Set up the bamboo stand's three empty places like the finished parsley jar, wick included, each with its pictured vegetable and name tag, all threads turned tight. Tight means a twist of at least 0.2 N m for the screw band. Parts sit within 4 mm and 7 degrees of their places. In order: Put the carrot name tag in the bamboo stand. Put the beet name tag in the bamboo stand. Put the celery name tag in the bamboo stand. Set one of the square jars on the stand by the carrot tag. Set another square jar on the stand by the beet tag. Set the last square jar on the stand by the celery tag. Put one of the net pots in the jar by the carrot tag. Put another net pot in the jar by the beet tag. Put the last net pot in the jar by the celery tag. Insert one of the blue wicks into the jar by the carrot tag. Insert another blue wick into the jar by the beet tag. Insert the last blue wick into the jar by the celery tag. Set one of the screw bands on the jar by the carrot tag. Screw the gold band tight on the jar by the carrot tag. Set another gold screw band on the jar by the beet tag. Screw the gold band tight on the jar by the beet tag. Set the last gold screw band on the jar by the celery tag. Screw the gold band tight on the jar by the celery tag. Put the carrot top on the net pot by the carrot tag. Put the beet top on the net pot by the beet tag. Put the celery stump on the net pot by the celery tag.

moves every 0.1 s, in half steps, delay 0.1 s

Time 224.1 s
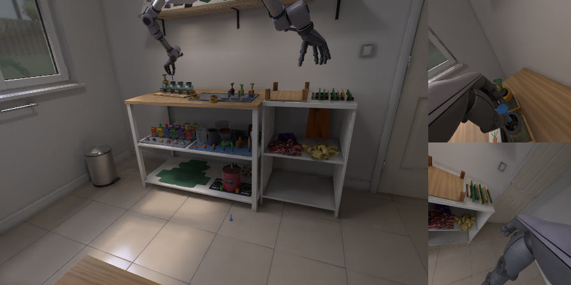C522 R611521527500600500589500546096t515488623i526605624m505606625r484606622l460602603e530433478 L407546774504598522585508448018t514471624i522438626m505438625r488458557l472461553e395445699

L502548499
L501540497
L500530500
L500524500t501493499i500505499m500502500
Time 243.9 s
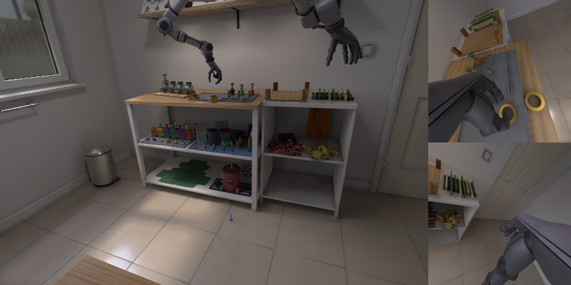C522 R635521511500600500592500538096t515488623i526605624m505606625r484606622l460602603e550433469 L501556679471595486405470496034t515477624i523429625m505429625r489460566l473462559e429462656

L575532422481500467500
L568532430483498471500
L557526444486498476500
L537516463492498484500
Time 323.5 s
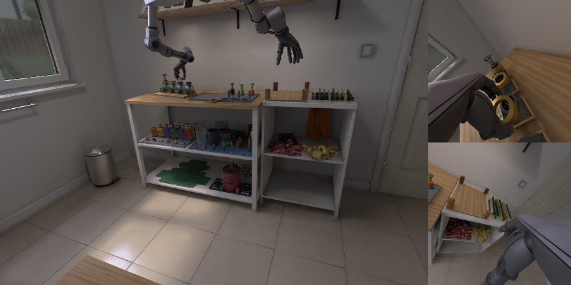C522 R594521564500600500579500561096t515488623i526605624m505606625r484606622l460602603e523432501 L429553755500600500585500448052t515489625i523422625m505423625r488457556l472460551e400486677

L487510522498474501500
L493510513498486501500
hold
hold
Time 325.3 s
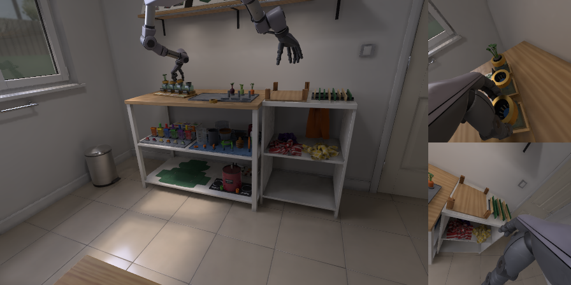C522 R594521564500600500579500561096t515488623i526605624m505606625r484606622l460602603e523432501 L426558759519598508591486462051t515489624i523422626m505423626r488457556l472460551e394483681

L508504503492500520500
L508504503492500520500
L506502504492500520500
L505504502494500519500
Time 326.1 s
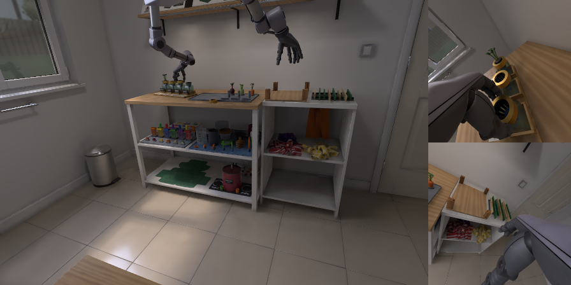C522 R594521564500600500579500561096t515488623i526605624m505606625r484606622l460602603e523432501 L427559759500600501593500462051t515489624i523422626m505423626r488457556l472460551e407485684

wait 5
L498504501498500501500
L498508501498508501500
L499506503498550501500
L498504501500594500500
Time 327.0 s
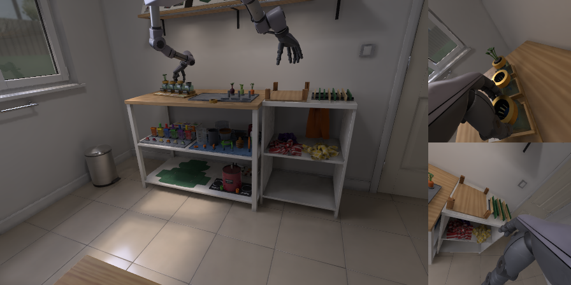C522 R594521564500600500579500561096t515488623i526605624m505606625r484606622l460602603e523432501 L426560759500600500592500461051t515489624i523422626m505423626r488457556l472460551e407485684

L498504501500620500500t503478497i499511498
L501504502500626500500
L500504500502624499500
L500502500501622497500
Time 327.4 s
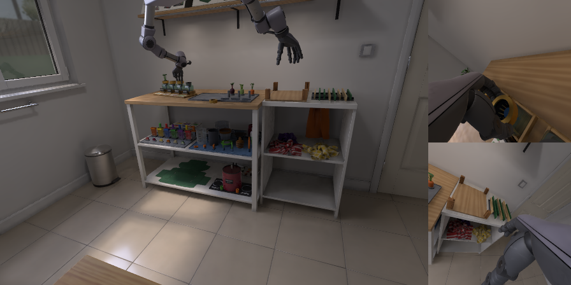C522 R594521564500600500579500561096t515488623i526605624m505606625r484606622l460602603e523432501 L426560760499600499540500408051t515490624i523423626m505423625r488457556l472460551e389482677

L502502499501608497500
L502502499501594497500
L502502499502586499500
L499502498500578500500
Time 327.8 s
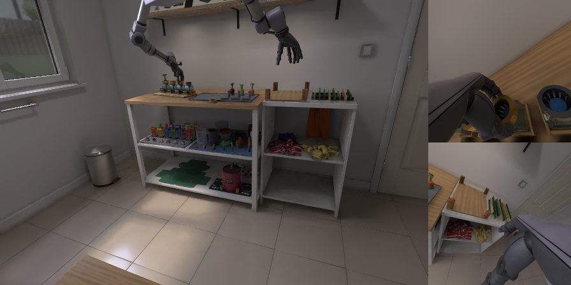C522 R594521564500600500579500561096t515488623i526605624m505606625r484606622l460602603e523432501 L427561760499600500457500410051t516489624i523422625m505423625r488457556l472460551e373473681

L499504498500572500500
L499504498499566498500
L499504498499566498500
L499504498498570501500t500478497
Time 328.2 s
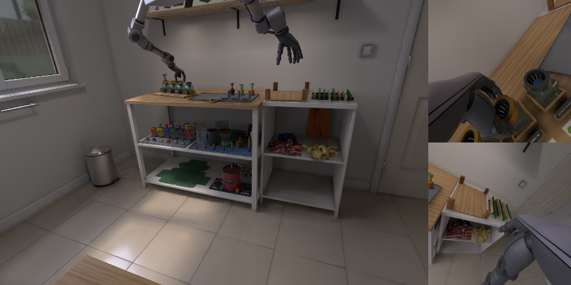C522 R594521564500600500579500561096t515488623i526605624m505606625r484606622l460602603e523432501 L427561760500600501419500442051t517489624i523422625m505423625r488457556l472460551e369466692

L500504496498572501500
L500502496498574501500
L498502496499586498500
L499504498499604498500t499479497
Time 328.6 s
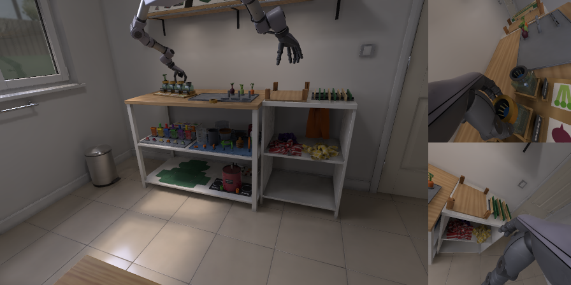C522 R594521564500600500579500561096t515488623i526605624m505606625r484606622l460602603e523432501 L427561759499600501401499490051t516489624i523422625m505423625r488457556l472460551e374463704

L499502498497618499500
L499504498498622501500t500481498i499511499m500510498
L499504498498626501500t500492499i500505499m500505499
L498504496499622503500t501500500i500501500m500501500
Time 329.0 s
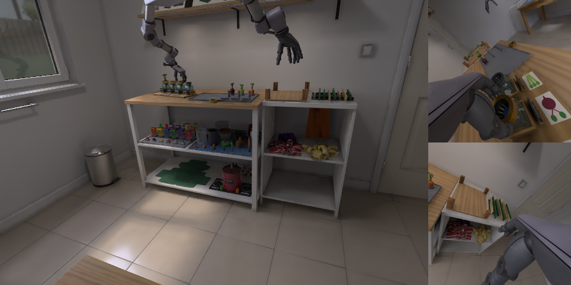C522 R594521564500600500579500561096t515488623i526605624m505606625r484606622l460602603e523432501 L427561759502600501425500566052t515488624i523421626m505422626r488457556l472460551e398468715

L501502497497590504500t500501500i500499500m500501500
L501500497497542504500t500501500m500499500
Lt500501500
Lt500502500i500499500m500498500
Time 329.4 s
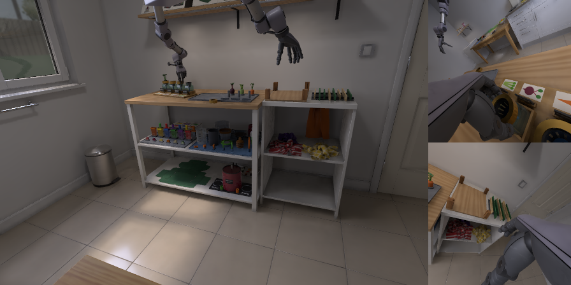C522 R594521564500600500579500561096t515488623i526605624m505606625r484606622l460602603e523432501 L428561759502600500467501594055t516491624i524419626m505421626r488457556l472460551e412468718

L498500501501466502500t500505500i501494500m500494500r500501502l500501501
L499498503501420502500i501493500m500491499r500501505l500501504
L494498501500388500500t499502500m500494500r500501505l500501504
L498496501499378498500t499499500i500499500m500498500r500501506l500501505
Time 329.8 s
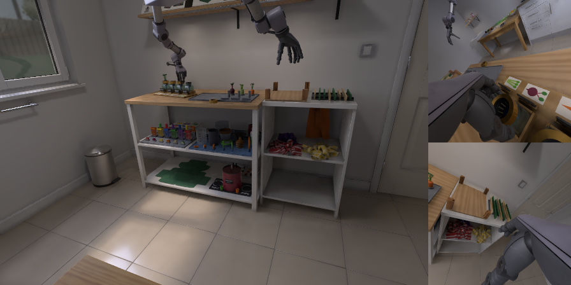C522 R594521564500600500579500561096t515488623i526605624m505606625r484606622l460602603e523432501 L427561759500600501445499584065t516495624i524414626m505414625r488458558l473461552e404469716

L500498500499378498500r500501505l500501505
L502498499499378498500r500501504
L501500497501392497500
L499500498501410497500l500500501
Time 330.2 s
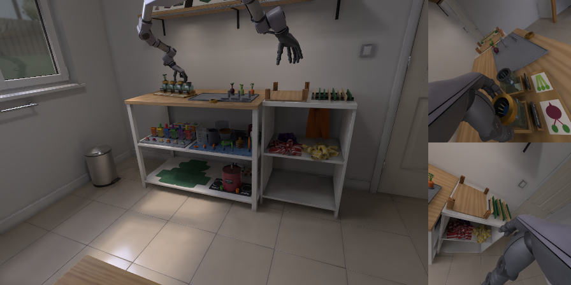C522 R594521564500600500579500561096t515488623i526605624m505606625r484606622l460602603e523432501 L427561760498600500401498513066t515494624i524413626m505412626r489460565l473462558e378464706

L500500500503422496500
L500498500501426497500
L501498497502430499500
L503498501502432499500
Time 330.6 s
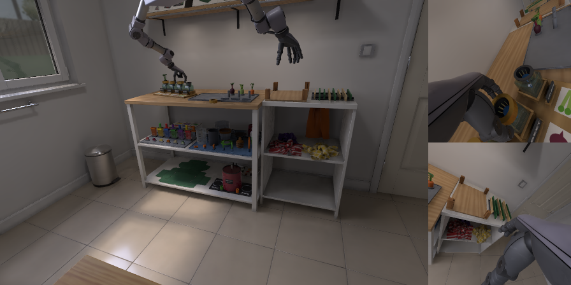C522 R594521564500600500579500561096t515488623i526605624m505606625r484606622l460602603e523432501 L426561760499600500411499455066t515494624i524413626m505412626r489460566l473462559e369465695

L504500498504432498500
L502500499504428498500
L501500497502424499500
L502500499502420499500
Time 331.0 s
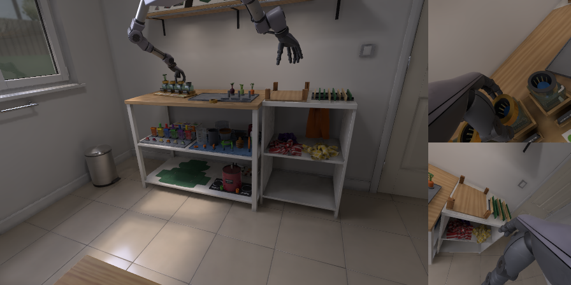C522 R594521564500600500579500561096t515488623i526605624m505606625r484606622l460602603e523432501 L426561759500600500448500415066t515494624i524413626m505412626r489460566l473462559e373473681

L500500500501410502500
L500500500501394502500
L500500500501382502500
L502500499501380502500t500499500m500501500
